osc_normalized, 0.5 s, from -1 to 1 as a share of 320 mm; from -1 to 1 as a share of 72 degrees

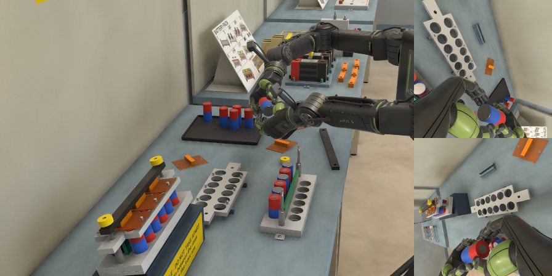R 512 -111 246, 11 99 0, 61 -7 -79, 23, tips 15 29 123, 24 67 125, 7 67 124, -10 42 56, -22 42 51. L 520 -46 245, -9 -100 1, -61 6 79, 40, tips 15 -19 124, 24 -74 125, 7 -74 125, -10 -41 66, -21 -39 60. Base. Camera 922 1377 822, -15 -90 -40, -98 18 -4

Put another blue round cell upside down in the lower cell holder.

[0.000, 0.000, 0.000, 0.000, 0.000, 0.000, 0.82, -0.003, 0.002, 0.000, 0.001, -0.004, 0.000, -0.001, 0.000, 0.003, 0.000, 0.000, 0.000, 0.000, 0.000, 0.000, -0.002, -0.014, 0.000, 0.000, 0.000, 0.000, 0.80, 0.008, -0.077, -0.028, -0.004, 0.037, -0.012, -0.003, 0.033, -0.014, 0.000, 0.000, -0.010, 0.001, -0.002, -0.008, 0.000, 0.000, 0.000]
